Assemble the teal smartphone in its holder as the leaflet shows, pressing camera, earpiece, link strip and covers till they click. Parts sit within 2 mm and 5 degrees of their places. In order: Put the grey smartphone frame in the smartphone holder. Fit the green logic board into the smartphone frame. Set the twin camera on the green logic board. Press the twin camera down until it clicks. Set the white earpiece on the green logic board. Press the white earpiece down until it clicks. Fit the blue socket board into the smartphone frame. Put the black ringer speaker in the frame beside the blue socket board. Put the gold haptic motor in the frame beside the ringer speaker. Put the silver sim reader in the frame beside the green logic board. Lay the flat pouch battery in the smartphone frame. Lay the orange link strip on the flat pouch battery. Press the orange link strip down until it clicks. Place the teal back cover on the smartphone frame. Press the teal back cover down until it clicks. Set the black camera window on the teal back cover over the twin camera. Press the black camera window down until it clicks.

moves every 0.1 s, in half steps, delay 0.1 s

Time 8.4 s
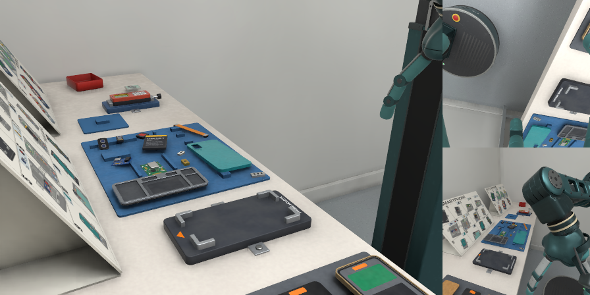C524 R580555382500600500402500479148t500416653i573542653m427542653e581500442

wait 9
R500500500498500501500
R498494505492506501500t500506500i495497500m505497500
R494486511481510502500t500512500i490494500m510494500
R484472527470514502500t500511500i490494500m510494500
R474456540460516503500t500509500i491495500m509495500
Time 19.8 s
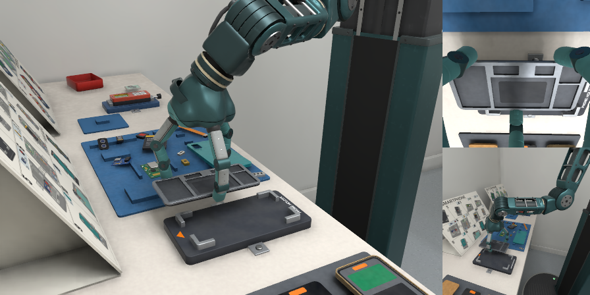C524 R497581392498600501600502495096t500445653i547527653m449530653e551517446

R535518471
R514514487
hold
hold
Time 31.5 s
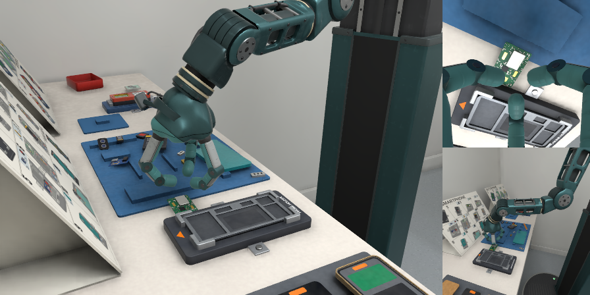C524 R487586398497600506591500542027t500478637i519511637m481511637e550517448

hold
hold
hold
R500512500t500499500i501500500m499501500
R500526500497500499500
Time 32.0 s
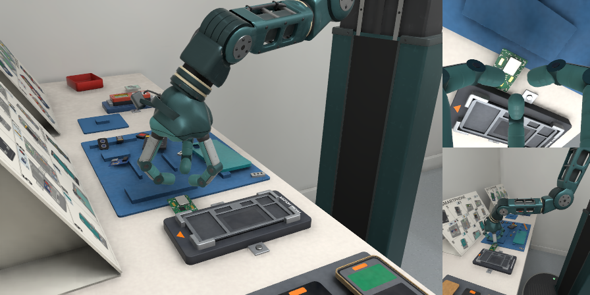C524 R487586399497600508589499545027t500478637i519511637m481511637e550517449

R502538499
R500542500
R500534500
R498522501
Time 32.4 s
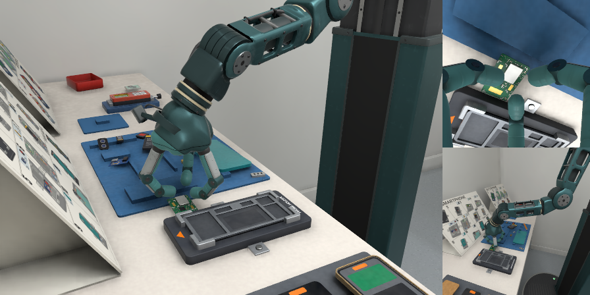C524 R487594399498600507589499545029t500477637i520511637m480511637e548516448

R500510500
R501504502
hold
Rt500504500i497499500m503498500
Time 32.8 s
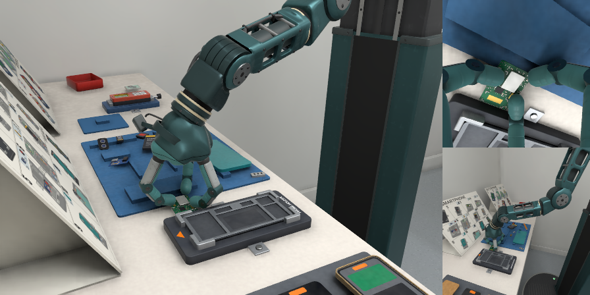C524 R487596399497600507589499545029t500477637i519511636m480511637e548516447

R500500500t500506500i496498500m505497500
Ri496498500
Rt500504500i496497500m505497500
Rt500499499i496497500m501500499
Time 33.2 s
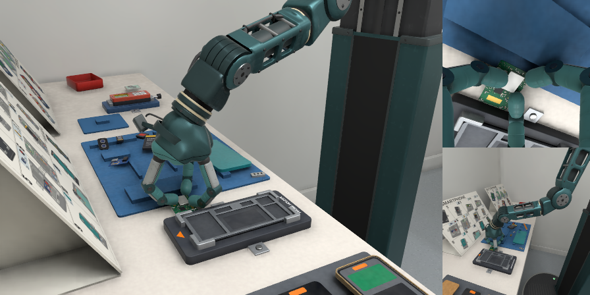C524 R487596399497600507589499545020t500482637i516509636m484510637e548516447

Ri496497500
Rt500501498i498499498m504498497
Rt500504499i497498497m506497497
Rt500503499i498499497m505497497
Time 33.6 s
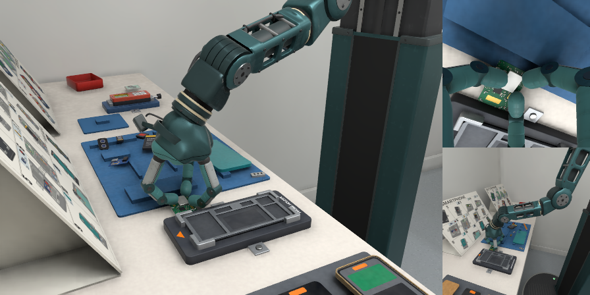C524 R487596399497600507589499545020t500481636i514508637m483510637e548516447

R500502500
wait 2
R500490500t500504498i497498498m506497497
R503474497
R512456477496500500500i496498498
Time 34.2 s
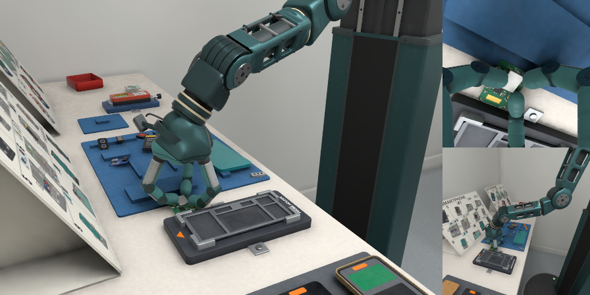C524 R487596399497600507589499545020t500481637i515508636m484509637e548516448

R525450454492500501500m506497496
R540464423489500500500
R546490412492500501500t500502499i496498498m502499499
R535514427494500501500m502499500
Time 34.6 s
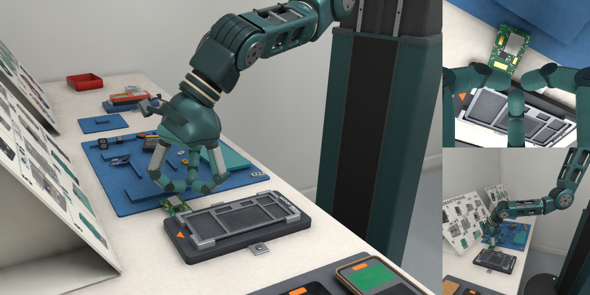C524 R493587388497600501589502545011t500485635i511507635m489506634e550516445

R521526458496500500500t500503502i498499502m501499503
R509520485i498499502m501499503
Rt500503502i498499502m502499502
Rt500505500i496498500m504498500
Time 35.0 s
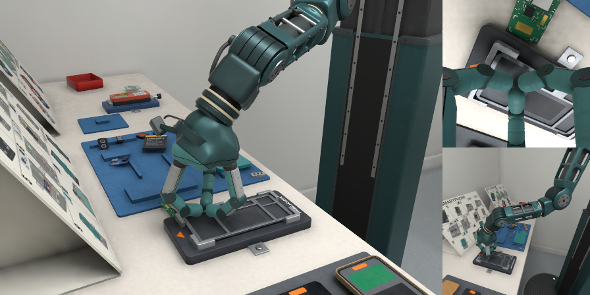C524 R497591380496600499589504545007t500487636i510506636m490506636e549516442

Rt500505500i496498500m504497500
Rt500505500i496498500m504498500
Rt500498500i502501500m498501500
R500486500t500492499i507504499m493504499
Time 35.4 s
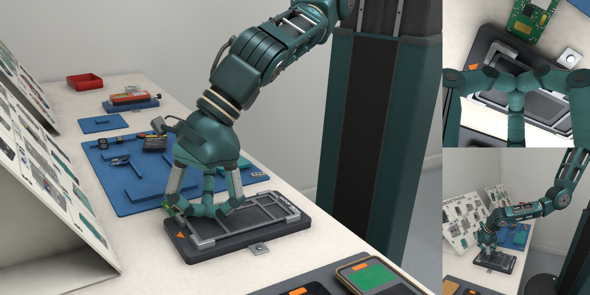C524 R497591380496600499589504545000t500492637i507504638m493504638e549516442

R500472500501500497500t500486499i512507499m488507499
R500462500502500495500t500486500i512507499m488507499
R500464500503500492500t500491500i508505500m491505500
R500476500
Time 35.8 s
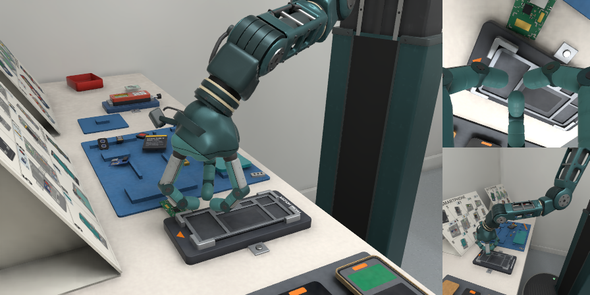C524 R497585380499600500589501545027t500478637i518511636m482510636e549516443

hold
hold
hold
hold
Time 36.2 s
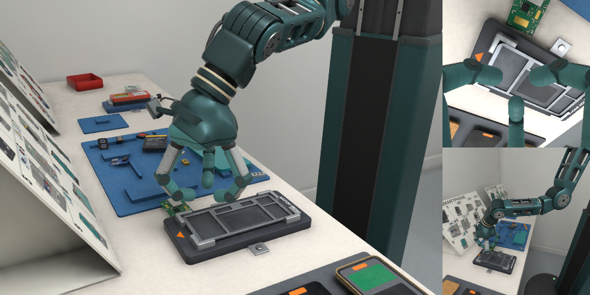C524 R497583380500600500589499545032t500475637i521512636m479512636e549516443

R489502514502498499500t500503500i498499500m502499500
R473506534504494500500t500503499i497498499m503498499
R454510560506486499500t500508496i491495494m510494494
R444514575509482500500t500501499i499499499m501499499
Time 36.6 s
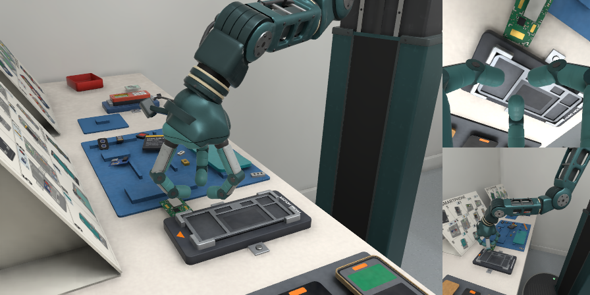C524 R492584387501600503587498549025t500479635i517510635m482510635e548516445

R448512569509484500500t500505498i493496497m507496497
R463508549506490499500t500498502i503502503m497502503
R482504523
R494502507t500497502
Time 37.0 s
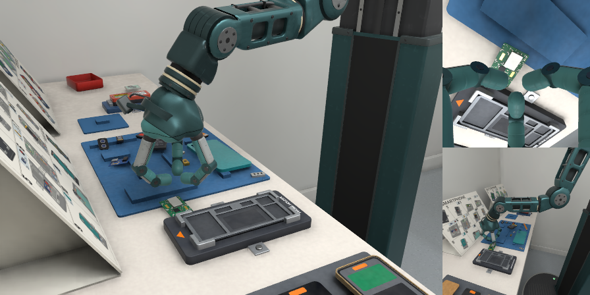C524 R484586397501600507583495555019t500481635i515509634m485509634e547516447

hold
hold
R502512499502500504500t500499500i502501500m498501500
R502526499504500505500
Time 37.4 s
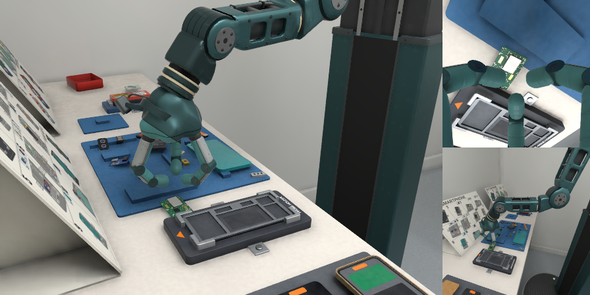C524 R484586397500600507583496555025t500479636i518510636m482510636e546516447

R502538499504500505500
R499540498504500505500
R500534500
R498522501
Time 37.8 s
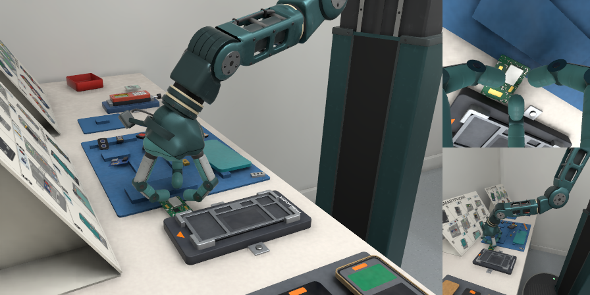C524 R484594398497599511583496555028t500478636i519511636m481511636e546516446

R498510501
R501504502
hold
Rt500503500i498499500m502499500
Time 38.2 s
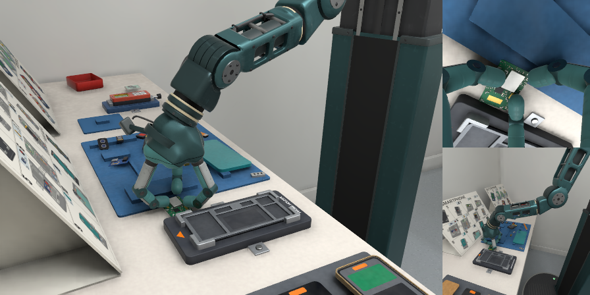C524 R484596398497599511583497555028t500478636i519511636m481511636e545515445

Rt500505500i496498500m504498500
hold
Rt500504500i496498500m504498500
Rt500503500i496498500m504498500
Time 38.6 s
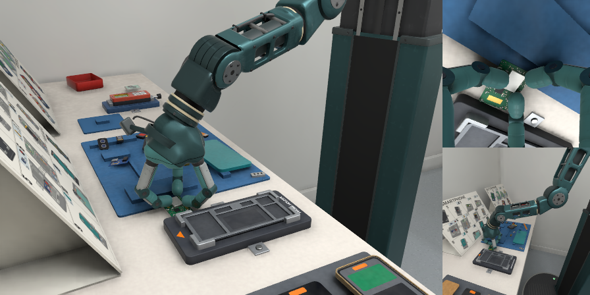C524 R484596398497599511583497555020t500483636i516509636m484509636e545516445

Rt500503500m504498500
Rt500504500i496498500m504498500
Rt500499500i496498501m499500500
hold
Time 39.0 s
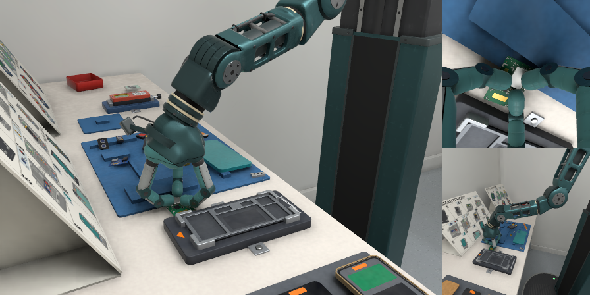C524 R484596398497599511583497555012t500486637i512507636m487507637e545516445

Ri496498500
Ri496497500
Ri496497500
Ri496498500
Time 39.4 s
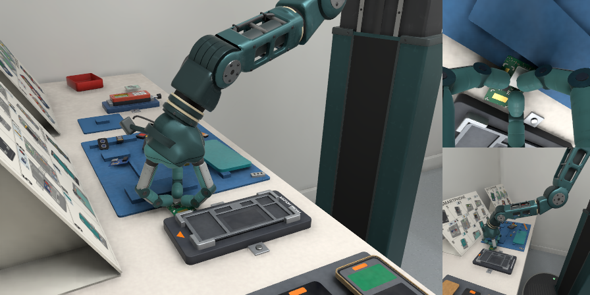C524 R484596398497599511583497555012t500484637i508505636m485509637e545516445

Rt500502499i499500499m502499499
Rt500504498i498499497m505497497
Rt500504498i498499497
Ri497499498m504498498
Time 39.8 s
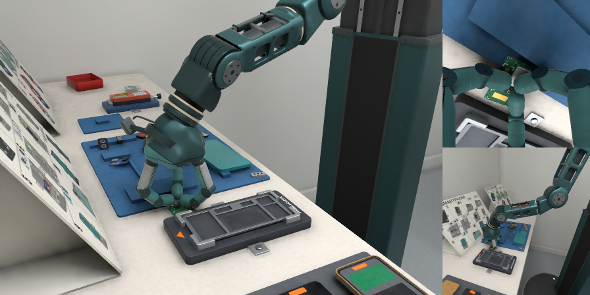C524 R484596398497599511583497555006t500486635i505503634m487507635e545516445

Rt500500502i501500503m500500502
Rt500503502i500500503m502499502
hold
R500500500t500504501m504498501
Rt500505500m504497500
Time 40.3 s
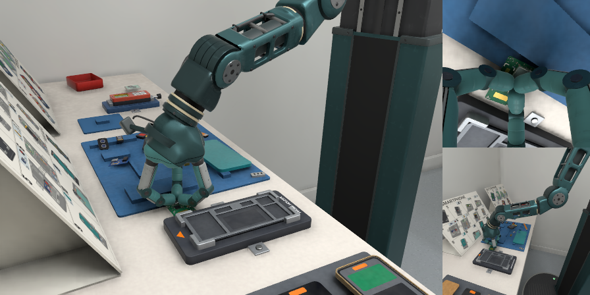C524 R484596398497599510583497555002t500489636i505503637m490506637e545516445

Rt500505500m505497500
Rt500503499m503498499
Rt500503498i495497497m504498497
Rt500504496i493496495m506497495
hold
R501504502t500504497
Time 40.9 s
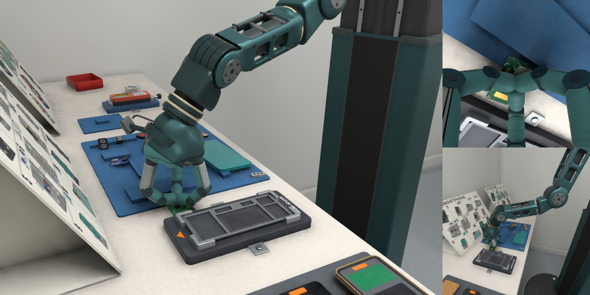C524 R484596398497599510583497555000t500492637i505503637m492504637e545516445

hold
hold
R501478502497500499500t500502498i496498497m504498497
R499452503492500497500t500495499i504502499m497502498
R498434501485498496500t500487500i513507500m489506500
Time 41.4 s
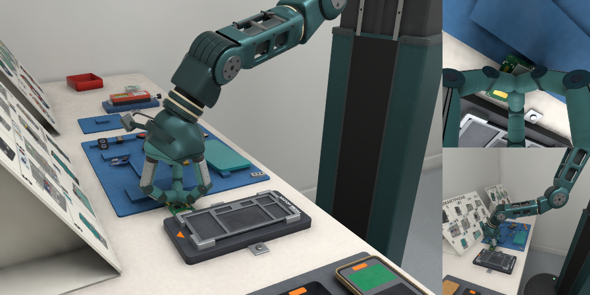C524 R484591398498600508583497555000t500490636i506503636m492505637e546516447

R499438503484498494500t500485501i516509500m487508500
R501460502489500496500t500489501
hold
hold
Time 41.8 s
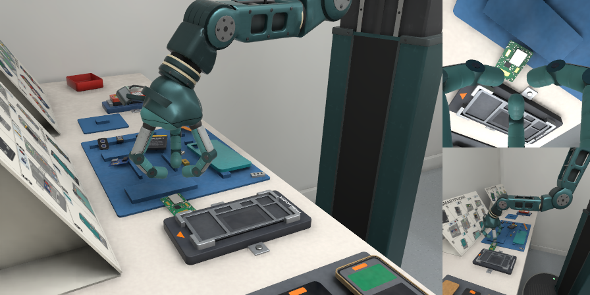C524 R484583398500600500583500556031t500476637i520512636m480512637e549517450

hold
hold
hold
R498506501501510502500
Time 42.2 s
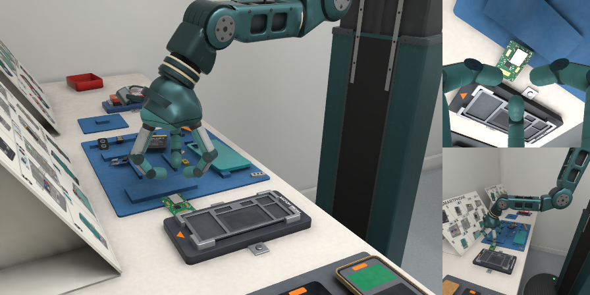C524 R484583398500600500583499556032t500476637i521512636m479512637e549517450

R498514501503522501500
R499526503506540504500
R499536503507554506500
R501544502507560506500
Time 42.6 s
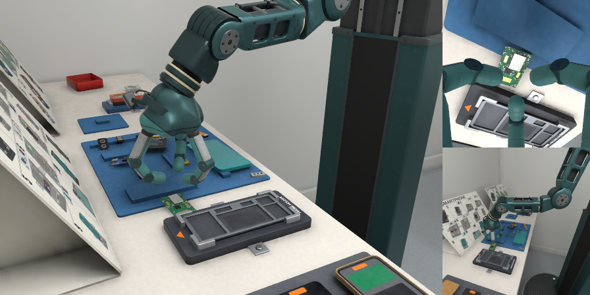C524 R484588399499600504594500533032t500476637i521512636m479512637e547516447

R499546503505556506500
R499538503502536505500
R499528503t500504499i498499500m503498500
R500514500t500506499i496498500m505497500
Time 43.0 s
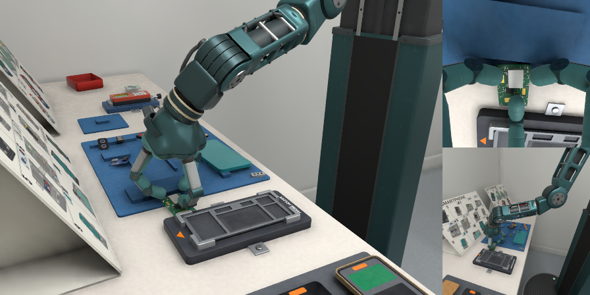C524 R484595399497600507600502507032t500476637i521512636m479512637e545515443

hold
R500500500t500504500i496498500m505497500
Rt500503500i496498500m505497500
Rt500503500i496498500m505497500
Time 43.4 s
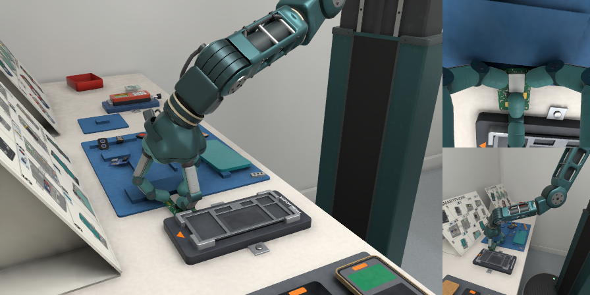C524 R483596399497600507600503507021t500482636i517510636m484509637e544515442

Rt500503500i496498500m500500499
Rt500500499i498499498m502499498
Rt500502498i495497496m504498497
Rt500501498i497498497m503498499
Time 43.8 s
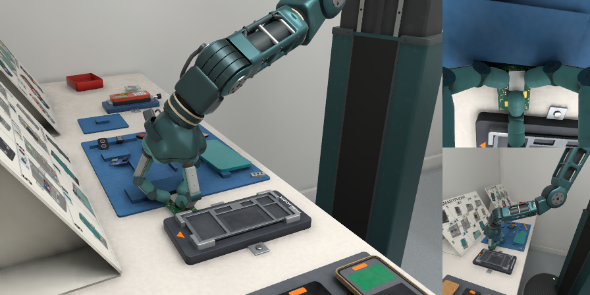C524 R483596399497600507600503507018t500483637i516509637m486508636e544515442

Ri498499498m501499499
hold
R500502500
hold
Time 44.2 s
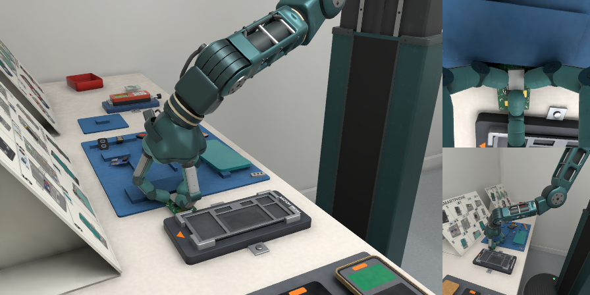C524 R484596399497600507600503507017t500482636i516509636m488507635e544515442

hold
R500486500i498498499
R502472495501502502500i498498499
R516458473502506504500i498498498
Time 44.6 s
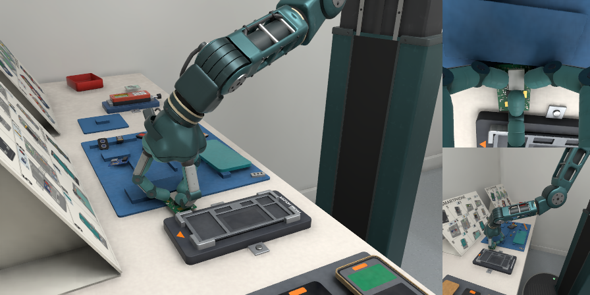C524 R483595399497600507600503507017t500482636i516509636m488507635e544515442

R535454445500512504500i498498498
R551468418501516506500i498498498m500499500
R557490407501518506500
R545514425500514504500i498497498m500499500
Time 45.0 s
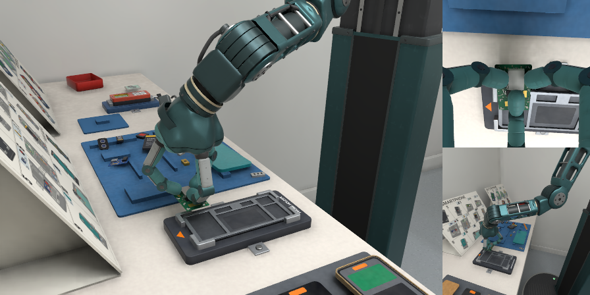C524 R493588385493599508600507497017t500482636i516509636m488507635e546513434

R528524455t500502499i497497499m502499500
R512520482i498498499
Ri498498499m501499500
Ri498498499
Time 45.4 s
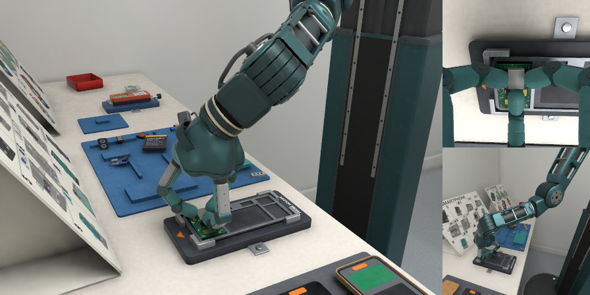C524 R496591378492599508599508494016t500482636i516509636m489507636e545511428

Ri498497499
Ri498497499
R500502500492500497500i498497498
R500502500487500495500i498497498
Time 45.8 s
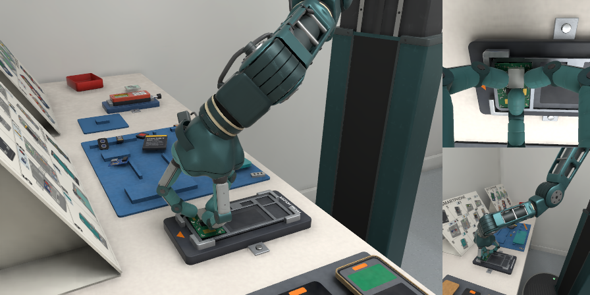C524 R496591378493600506600507494016t500482636i516509637m489507636e545511429

R499504503489498494500i498497498
R499504503i498497498
R501504502i498497498
R504502498i498497498
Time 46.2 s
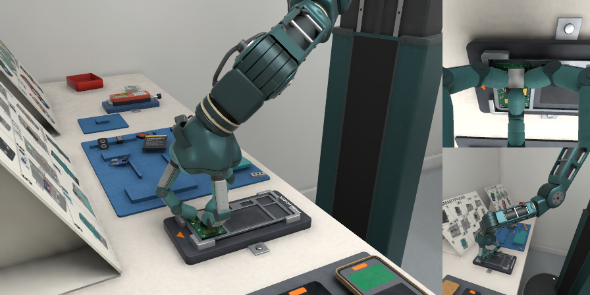C524 R496592379496600501600504494016t500482636i516509637m489507636e545512432

R505502496i498497498
Ri498497498
R500502500498500496500i499497498
R498502501499500492500i499498499
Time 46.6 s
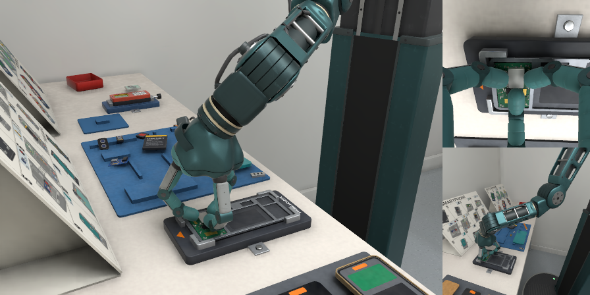C524 R497592378496600501600504494016t500482636i516509636m489507636e546512432

Rt500501500i500499500
Rt500499500i501500500m499500500
Rt500498500i501501500m499501500
Rt500497500i502501500m498501500
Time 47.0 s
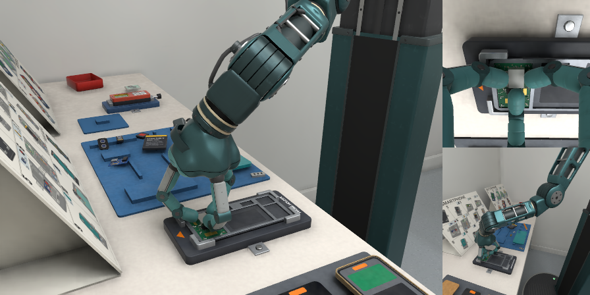C524 R497593378499600500600501494018t500481637i516509636m488507636e545512431

Ri502501500m494503500
Rm495503501
hold
hold
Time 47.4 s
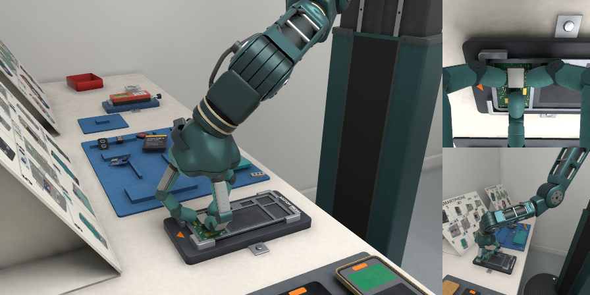C524 R497592378499600500600501494024t500479637i518510636m484509636e545512431

R500494500
R500488500
R500478500
R500470500
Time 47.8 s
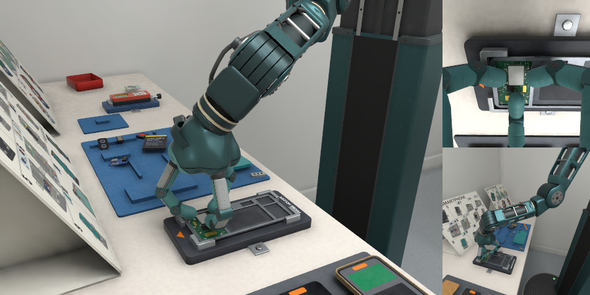C524 R497590378499600500600501494024t500479637i518510636m483510636e545512432

R500468500
R500472500499500498500
R501482502
hold
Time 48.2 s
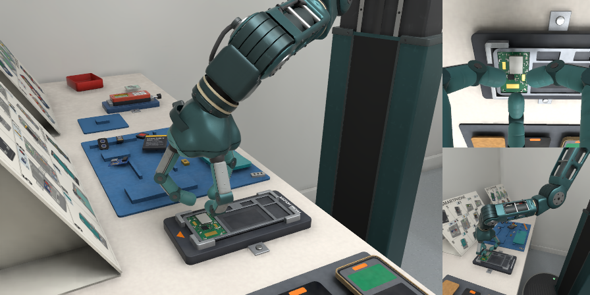C524 R497585378500600500600500494024t500479637i518510636m483510636e546513434

R500500500
hold
R498500501500502500500t500501500
R489500516500506500500t500502500i499499500m501500500
R479500536500510500500
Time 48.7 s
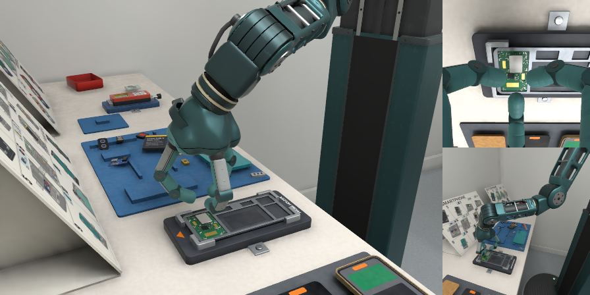C524 R497585378500600500600500494024t500479637i518510636m483510636e546513434

R461500565500520500500
R445498588500530500500
R436500603500538500500
R435500605500542500500
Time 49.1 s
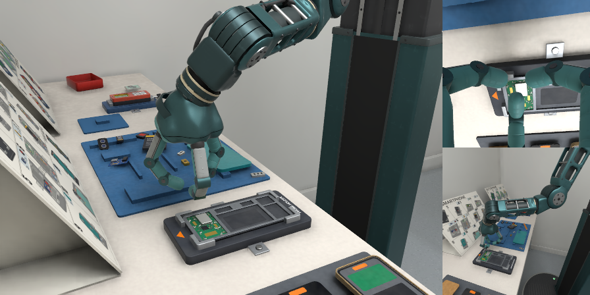C524 R489584390500600500598500480022t500481637i517510636m483510636e545514439

R436500607502544499500
R435498605503544501500
R433498606501546502500
R433500606501546502500
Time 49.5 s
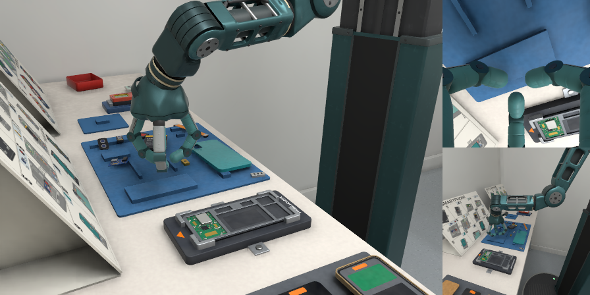C524 R476584412501600500588499452022t500481637i517510636m483510636e542515445

R435500605500548500500
R435498605502546499500
R435498604503544501500
R435498604503542501500
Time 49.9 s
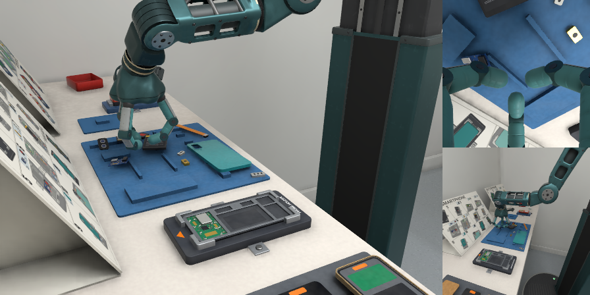C524 R463584434501600499567499426022t500481637i517510636m483510636e533513447

R436498603501538502500
R439498599500534500500
R452500578502526499500
R466498552503518501500
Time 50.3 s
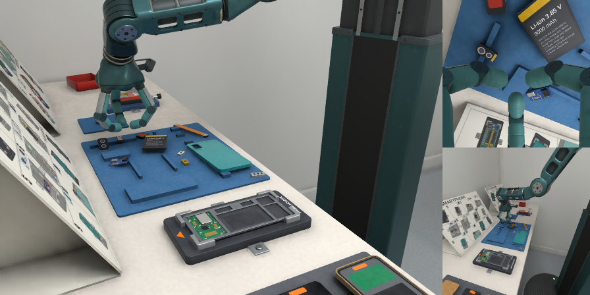C524 R449584455500600499544499410022t500481637i517510636m483510636e519507452

R485498526
hold
R502500499500500500500
hold
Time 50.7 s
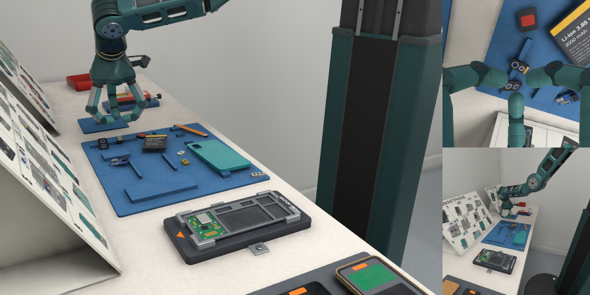C524 R445584462500600500536500407022t500481637i517510636m483510636e513504454

hold
R499484498
R499470498
R499462498
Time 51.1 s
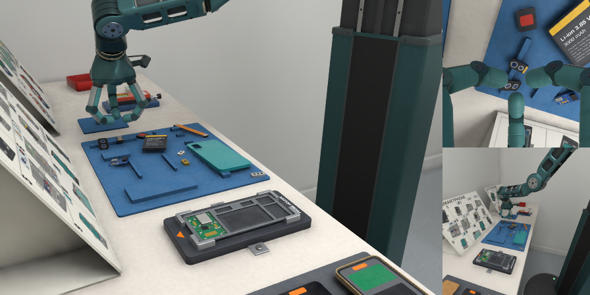C524 R445583462500600500536500407022t500481637i517510636m483510636e514504454

R502464499
R500476500
R500492500
hold
